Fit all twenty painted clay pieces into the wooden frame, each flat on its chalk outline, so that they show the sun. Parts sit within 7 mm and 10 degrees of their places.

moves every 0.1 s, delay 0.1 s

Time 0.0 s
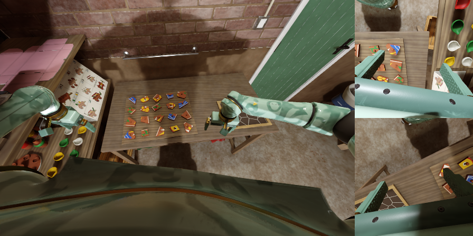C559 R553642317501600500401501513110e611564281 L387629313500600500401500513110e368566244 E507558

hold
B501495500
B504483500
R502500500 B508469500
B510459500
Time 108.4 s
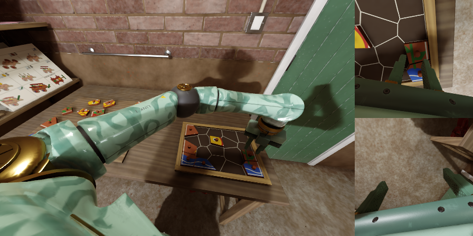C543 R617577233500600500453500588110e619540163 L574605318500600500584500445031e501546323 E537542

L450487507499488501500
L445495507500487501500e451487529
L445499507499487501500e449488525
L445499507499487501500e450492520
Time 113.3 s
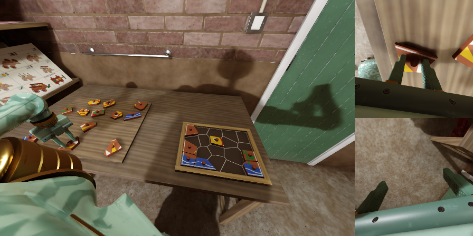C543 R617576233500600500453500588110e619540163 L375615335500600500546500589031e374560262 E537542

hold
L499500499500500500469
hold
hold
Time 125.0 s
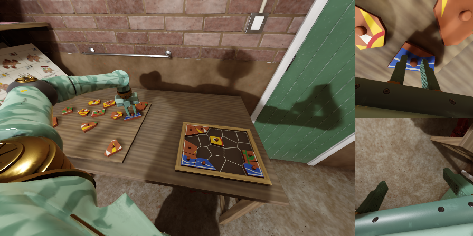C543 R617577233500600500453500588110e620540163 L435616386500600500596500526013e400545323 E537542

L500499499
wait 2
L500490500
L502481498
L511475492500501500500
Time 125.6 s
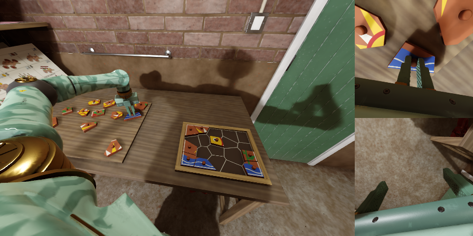C543 R617577233500600500453500588110e620540163 L435614385500600500596500526012e399544323 E537542

L521474486500502500500
L532480479500503500500
L540489473499505500500
L544496471499505500500
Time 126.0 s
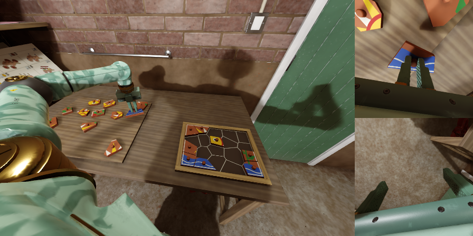C543 R617577233500600500453500588110e620540163 L446605378500600501597500523012e399543323 E537542

L545499471499505500500e510497509
L545500471500505499500e512496510
L545499470500505499500e516498512
L545500470499505500500e519498514
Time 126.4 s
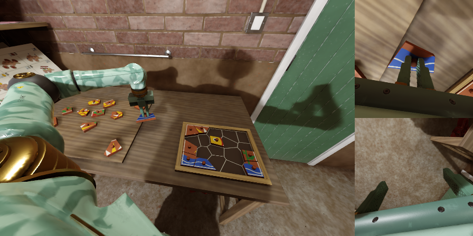C543 R617577233500600500453500588110e619540163 L464604366500600501599500515012e404542327 E537542

L545500470499505500500e524497516
L545499471500505500500
L544499471500505500500
L544499471499505499500
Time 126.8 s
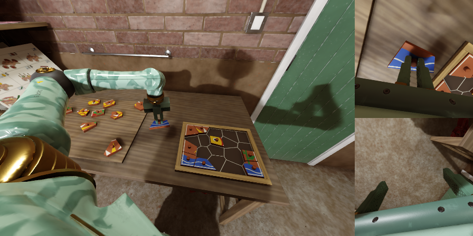C543 R617577233500600500453500588110e619540163 L484604353499600501600501508012e416541334 E537542

L544499471499505499500
L544500471500505500500
L544500471500505500500e542495512
L544499471500505500500e545494510
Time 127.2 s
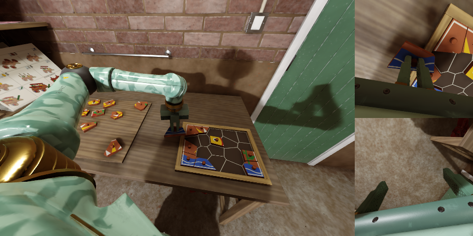C543 R617577233500600500453500588110e620540163 L503604340499600500600501500012e433540340 E537542

L544498471500505499500e546496507
L544499471500505499500
L544499471500505500500
L544499471500505500500
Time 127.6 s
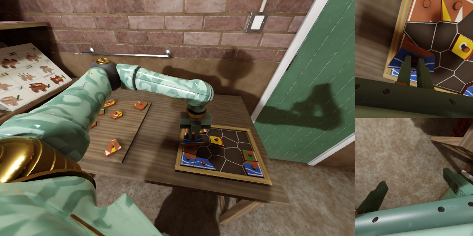C543 R617576232500600500453500588110e619540163 L522604327500600500600500493012e454538341 E537542

L544499471500505499500
L544500472500505499500
L543501472500505499500
L539503475500505499500
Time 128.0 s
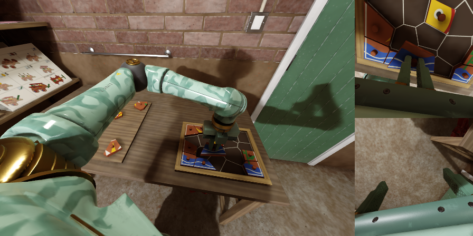C543 R617576232500600500453500588110e619540163 L541604314499600500599501485012e476538337 E537542

L533506479500505499500
L524511484500505499500
L517513490500505500500
L509512495500504500500
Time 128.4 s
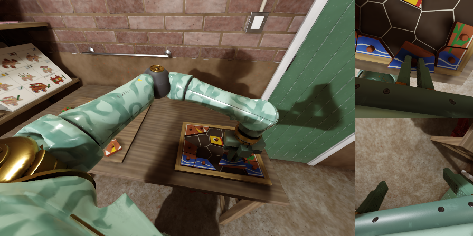C543 R617576233500600500453500588110e619540163 L554608305500600500598500478012e488542332 E537542

L503510498500503499500
L500506500
L500503500
L500501500
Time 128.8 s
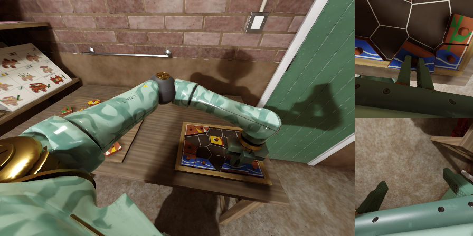C543 R617576232500600500453500588110e619540163 L556612304500600500597500474012e489545331 E537542

hold
hold
hold
L500500501
L501500501
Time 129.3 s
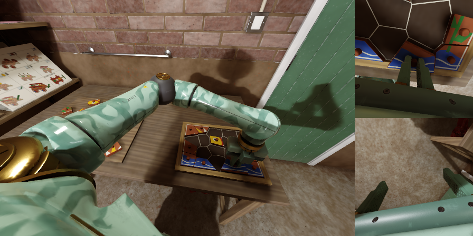C543 R617576232500600500453500588110e619540163 L556612304500600500597500474012e489545331 E537542

L502501501
L501501501
L500503501
L500504500
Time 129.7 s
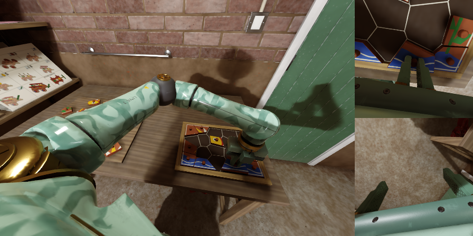C543 R617576232500600500453500588110e619540163 L557613305500600500597500474012e489546331 E537542

L500505499
L500505499
L499504499
L499503499501500500500
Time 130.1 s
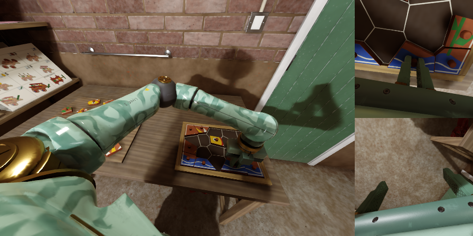C543 R617576232500600500453500588110e619540163 L557616305500600500597500474012e489548331 E537542

L500503499
L500502499
L500502500
L499502500
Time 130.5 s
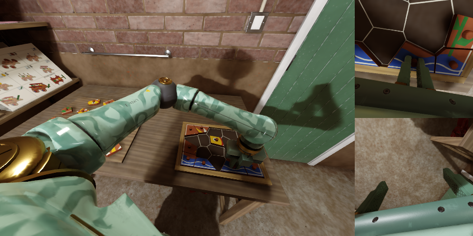C543 R617576233500600500453500588110e620540163 L557617305500600501597500474012e490548330 E537542

L500499500
hold
hold
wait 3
L499500500500500500519
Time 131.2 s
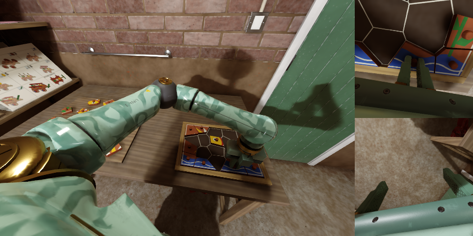C543 R617576232500600500453500588110e619540163 L557617304500600501597500474012e490548330 E537542

hold
hold
hold
L500497499
L500490499
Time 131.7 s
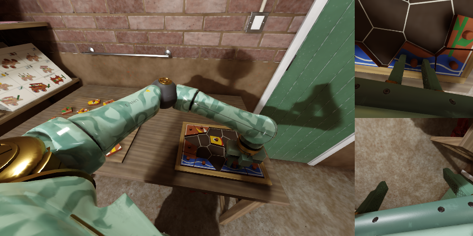C543 R617576232500600500453500588110e619540163 L557617305500600501597500474031e490548330 E537542

L498481499
L492473499500497500500
L483470499499493500500
L470475497499490500500
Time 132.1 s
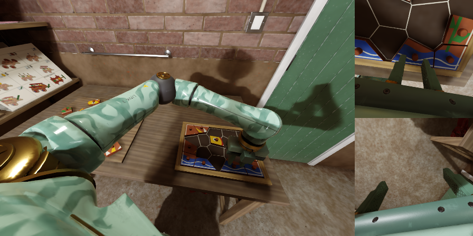C543 R617576232500600500453500588110e619540163 L555608304500600501597500477031e486541333 E537542

L459483497500488501500
L453491496500487501500
L452497496499487501500
L451500496499487501500
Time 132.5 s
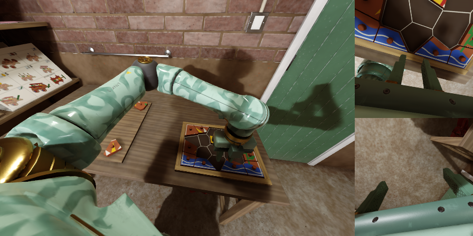C543 R617576232500600500453500588110e619540163 L537601303501600501600499495031e471534338 E537542

L452501496499487501500
L457502496500486501500
L464505497500487501500
L475507497499490501500
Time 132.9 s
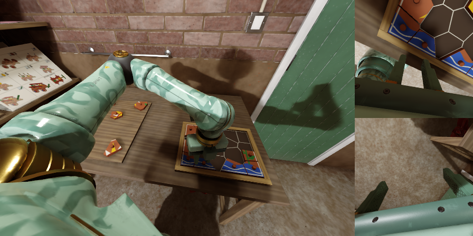C543 R617576232500600500453500588110e620540163 L518602302500600501599499515031e456533341 E537542

L485507498499492501500
L493504499
hold
hold
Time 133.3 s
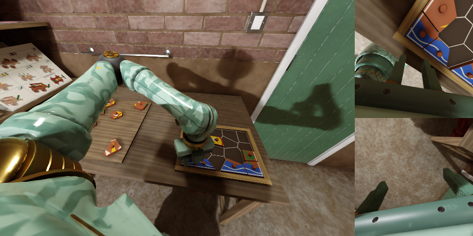C543 R617576232500600500453500588110e619540163 L513604302500600500597500524031e453534341 E537542

hold
B499502500
B497507500
B495515500
B492522500
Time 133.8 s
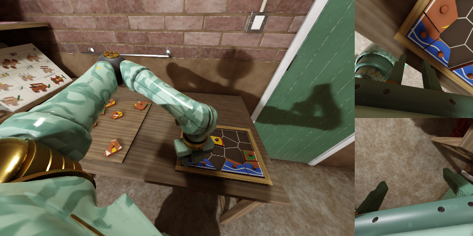C543 R617576233500600500453500588110e618540163 L512604302499600500597501524031e451534342 E537542

B490529500
B487535500
B485540499
B484544500
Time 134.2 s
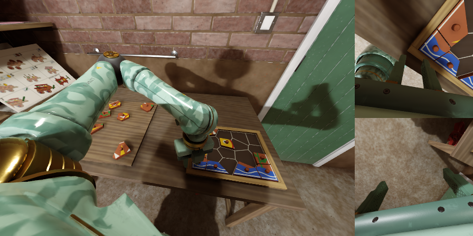C543 R617576233500600500453500588110e617540163 L512604302499600500597501524031e450534342 E537542

B483548500
B481552500
B480554499
B480554500
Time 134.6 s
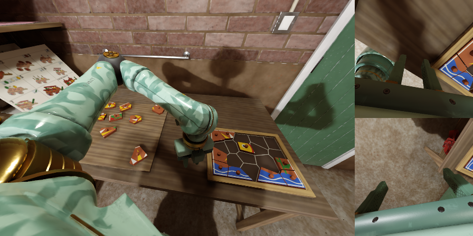C543 R617576232500600500453500588110e616540163 L512604302499600500597501524031e450533342 E537542

B481553500
B481552500
B482551500
B483548500
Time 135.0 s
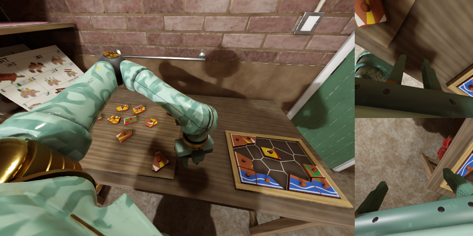C543 R617576232500600500453500588110e617540164 L513604302500600499597501524031e450534342 E537542

B484543500
B486538500
B488532499
B491526499
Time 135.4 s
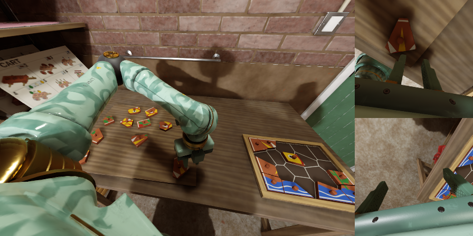C543 R617576232500600500453500588110e618540163 L513604302500600500597500524031e452534342 E537542

B493519500
B496512500
hold
hold
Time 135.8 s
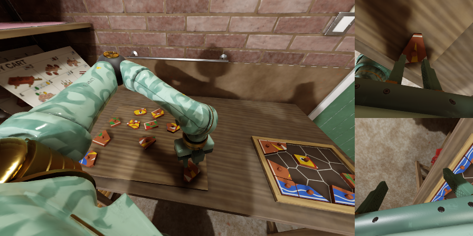C543 R617576232500600500453500588110e620540163 L513604302500600499597500524031e453534341 E537542

hold
hold
hold
hold
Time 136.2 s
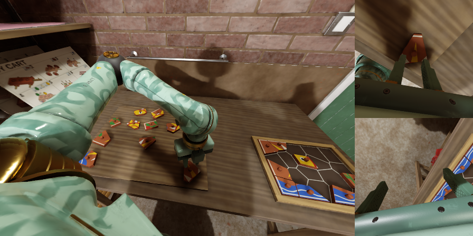C543 R617576232500600500453500588110e620540163 L513604302500600500597500524031e453534341 E537542

hold
L500508500
L500516500
L500520499
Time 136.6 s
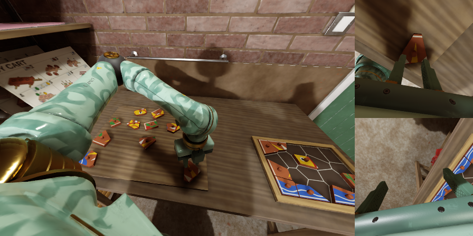C543 R617576233500600500453500588110e619540163 L513606302500600500597500524031e453535341 E537542

L501519500
L500515500
L499510500
L499506500
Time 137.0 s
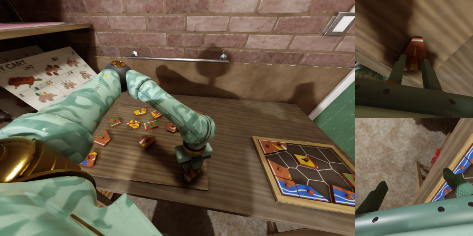C543 R617576232500600500453500588110e619540163 L513614302500600499597501524031e454541341 E537542

L500504500
L500501500501500500500
hold
L500499499
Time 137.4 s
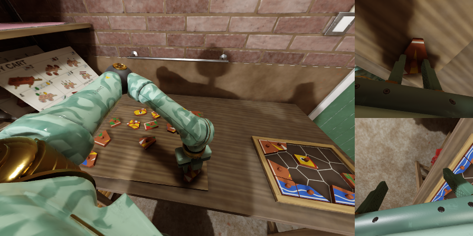C543 R617576232500600500453500588110e619540163 L513616302500600500597500524031e455541341 E537542

L500500499500500499469
hold
hold
hold
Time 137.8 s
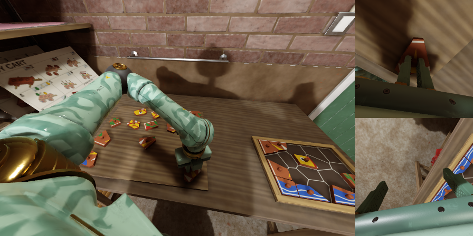C543 R617576232500600500453500588110e619540163 L513616302500600500597500524012e454542341 E537542

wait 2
L499498500
L499495500500499500500
L500492500500496500500
L500491499500492500500
L500489499500487500500
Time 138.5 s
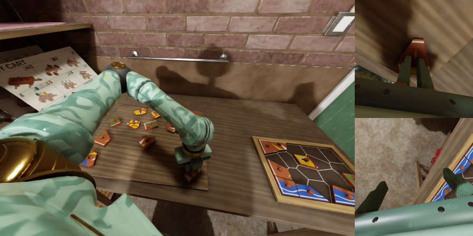C543 R617576232500600500453500588110e619540163 L513614302500600500596500528012e454539341 E537542

L500488499500483501500
L501488499500482501500
L501488499500482500500
L501488498499482500500
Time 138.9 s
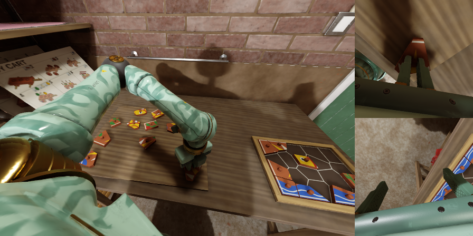C543 R617576232500600500453500588110e619540163 L513609302500600500586500551012e455534341 E537542

L502489497499482500500
L504490496500482500500
L505491495500482500500
L506494494500482500500
